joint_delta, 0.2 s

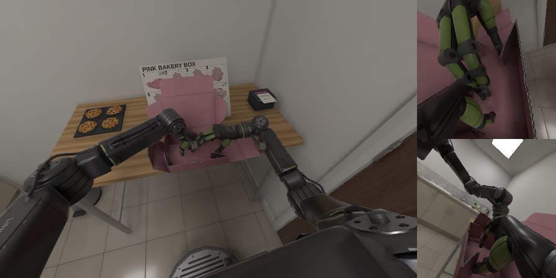R joints 24 25 -9 82 107 -84 -71, 465 -127 943, 1 70 -71, 12 71 70, 84, tips 14 -3 124, 23 96 125, 6 96 125, -10 41 66, -22 39 60. L joints 70 7 -81 73 59 -68 2, 523 -52 884, 2 30 -95, -48 84 25, 35, tips 15 -22 124, 24 -72 125, 6 -71 125, -10 -40 66, -21 -39 59. Torso joints 454. Base. Head -17 48. Camera 96 -22 1422, 64 -19 -74, -29 -96 0

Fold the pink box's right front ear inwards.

R498497498503501497496499t501502500m500500500l500500500 L496494494489497502499512t500500500i503476500m500500500r500499499l500500500 B500500500
